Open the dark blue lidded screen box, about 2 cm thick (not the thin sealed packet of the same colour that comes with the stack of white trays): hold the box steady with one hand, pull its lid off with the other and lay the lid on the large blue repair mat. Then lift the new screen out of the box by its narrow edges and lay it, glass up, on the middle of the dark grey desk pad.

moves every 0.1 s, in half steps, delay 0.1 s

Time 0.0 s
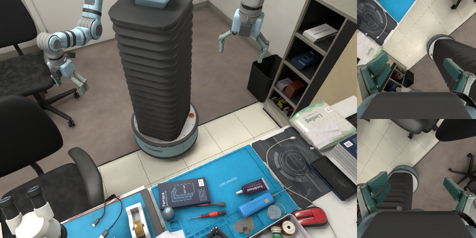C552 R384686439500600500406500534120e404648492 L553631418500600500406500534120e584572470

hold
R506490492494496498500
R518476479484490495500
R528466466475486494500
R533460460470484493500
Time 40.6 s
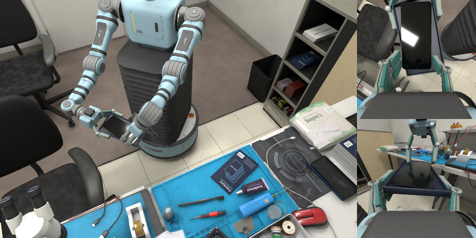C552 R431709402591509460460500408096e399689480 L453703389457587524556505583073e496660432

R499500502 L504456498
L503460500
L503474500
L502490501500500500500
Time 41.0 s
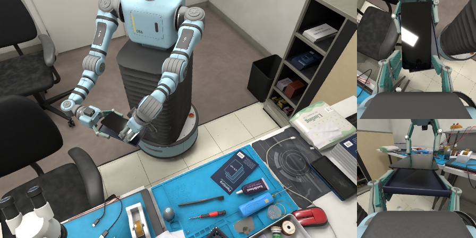C552 R431709402591509460460500408096e399689480 L453695388457587524556505583073e497656431

L500498500
hold
hold
L518500486500488500500
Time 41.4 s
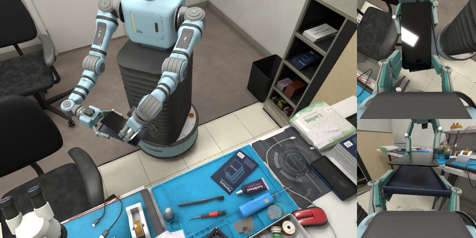C552 R431709402591509460460500408096e399689480 L453695388457587524556506583073e497656431

L534500471500476500500
L550502460500468500500
L558502456501464498500
R501500498496502499500 L565502454501462498500
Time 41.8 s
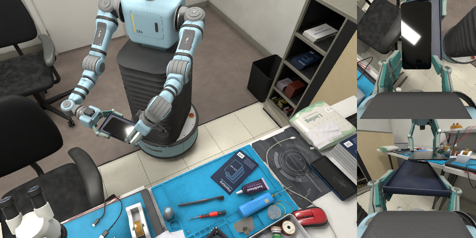C552 R431709402591509460460500408096e399689480 L464696380453587513535504594073e503659429

R502500497491504498500 L568500456501460498500
R504500495490506497500 L568502459500462497500
R504500495489506494500 L573502460500462497500
R504500495489506494500 L574502461501462498500
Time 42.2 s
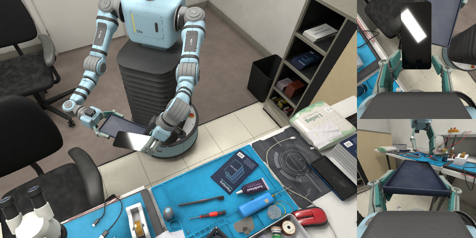C552 R432709401590503456457494410096e399690481 L478696371452588501508504600073e512661428

R505500496491506496500 L575502464501462498500
R502500497494504498500 L578502466501460498500
L578502469500462497500
R500498500 L580502473500462497500
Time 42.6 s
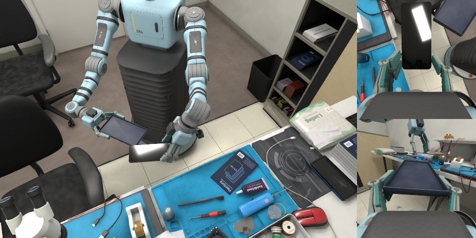C552 R432709401589500454454492411096e400691481 L492696365454588490484503599073e521662428

L584502475500462497500
L587502478500462497500
L589502482501462498500
L589502484501462498500
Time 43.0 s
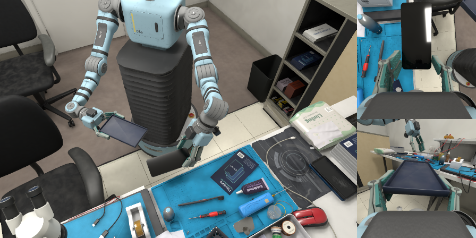C552 R432709401589501454454492411096e400691482 L512697359460589477455503589073e530664430

L588502489500462497500
L592502491500460497500
L592502494500462497500
L593502500501462498500
